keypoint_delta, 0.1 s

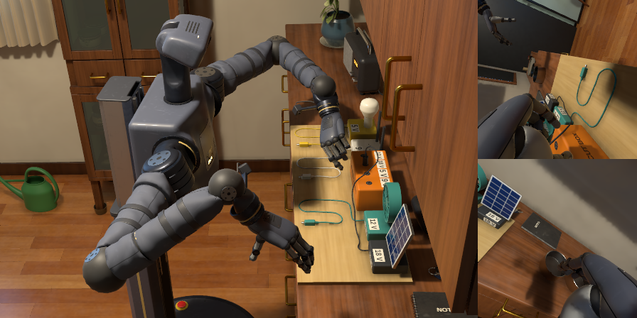R 47 1001 1084, 0 100 0, 99 0 -16, 96, tips 15 -12 123, 21 106 124, 4 106 125, -13 107 122, -28 104 102. L 249 1115 1609, 48 85 -24, 36 6 93, 23, tips 15 -21 124, 15 -73 126, 7 -44 72, -10 -40 63, -21 -39 57. Base. Camera 2130, -2 56 83, 100 4 0

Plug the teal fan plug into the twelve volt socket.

R500500500500500500500500500t500500500 L502497474465519509472518516t500500500i500500500m500500502r500500501l500500501 B500500500
